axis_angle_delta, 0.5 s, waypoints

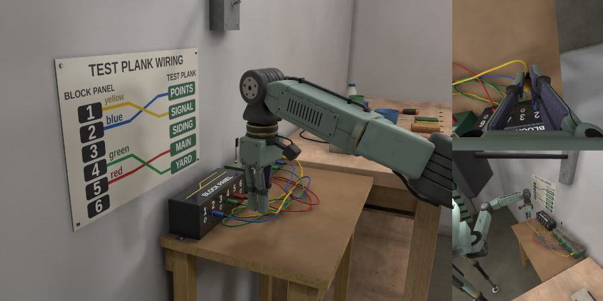R 703 212 951, -1 -1 -100, 24 97 -1, 10. Base. Camera 409 970 1304, 43 -86 -28, -90 -44 0

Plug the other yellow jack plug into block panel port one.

position: 6.4 3.5 -3.8; rotation: 0.02 0.00 1.00 14.9; gripper: 0.0
base: 0.0 0.0 0.0
